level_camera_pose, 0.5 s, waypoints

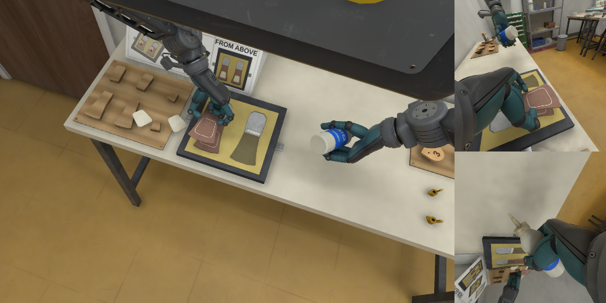R 268 659 404, -82 24 52, -4 88 -47, 12, tips 16 32 123, 21 58 123, 4 60 123, -12 63 121. L -12 722 463, -15 91 -40, -94 0 34, 27, tips 17 -18 107, 16 -77 108, 6 -43 69, -10 -41 61. Base. Camera 793, 5 88 46, 100 -5 0
R567665351418524552496588453012t500500500i500500500m500500500r500500500 L497681366485591460406500534027t500500500i500500500m500500500r500500500 B500500500

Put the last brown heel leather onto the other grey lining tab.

R567665351418524552496588453000t501511497i500494498r500497499 L523688358487591460406501533023t500498500i500503499m500500501r500500501
